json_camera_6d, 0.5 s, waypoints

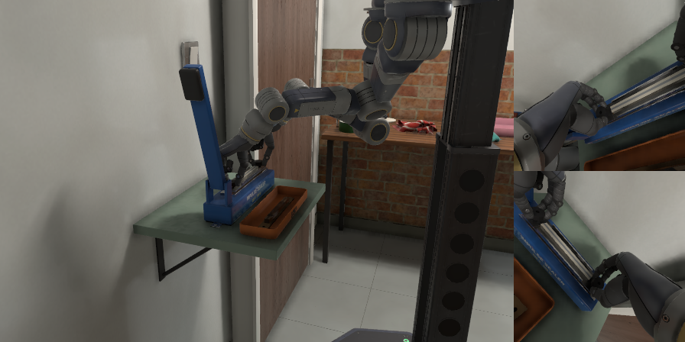R 7 -29 1330, 1 95 31, -100 -1 6, 16, tips 17 32 123, 25 62 124, 4 63 124, -10 40 61, -21 39 55. L -66 26 1157, 1 95 31, 96 8 -28, 15, tips 15 -32 124, 26 -62 125, 5 -62 125, -9 -40 62, -21 -39 55. Base. Camera 477, -1 -95 -31
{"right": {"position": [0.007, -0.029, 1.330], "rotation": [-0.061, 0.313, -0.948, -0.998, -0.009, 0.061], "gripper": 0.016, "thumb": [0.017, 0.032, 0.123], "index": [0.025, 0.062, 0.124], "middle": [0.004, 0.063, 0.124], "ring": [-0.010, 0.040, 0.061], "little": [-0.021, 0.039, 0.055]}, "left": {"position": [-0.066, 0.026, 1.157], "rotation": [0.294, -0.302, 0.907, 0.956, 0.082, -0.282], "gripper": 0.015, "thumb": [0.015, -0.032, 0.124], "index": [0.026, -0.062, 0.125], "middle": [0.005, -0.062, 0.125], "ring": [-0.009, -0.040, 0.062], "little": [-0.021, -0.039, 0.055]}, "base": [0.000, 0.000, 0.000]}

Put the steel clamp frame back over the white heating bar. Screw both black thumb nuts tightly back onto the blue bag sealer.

{"right": {"position": [0.005, -0.029, 1.329], "rotation": [-0.618, 0.251, -0.745, -0.786, -0.181, 0.591], "gripper": 0.001, "thumb": [0.023, 0.082, 0.090], "index": [0.019, 0.036, 0.112], "middle": [0.004, 0.036, 0.109], "ring": [-0.010, 0.041, 0.057], "little": [-0.021, 0.041, 0.052]}, "left": {"position": [-0.068, 0.026, 1.157], "rotation": [0.641, -0.252, 0.725, 0.768, 0.197, -0.610], "gripper": 0.000, "thumb": [0.018, -0.068, 0.106], "index": [0.021, -0.043, 0.117], "middle": [0.005, -0.043, 0.116], "ring": [-0.010, -0.041, 0.057], "little": [-0.021, -0.040, 0.052]}, "base": [0.000, 0.000, 0.000]}
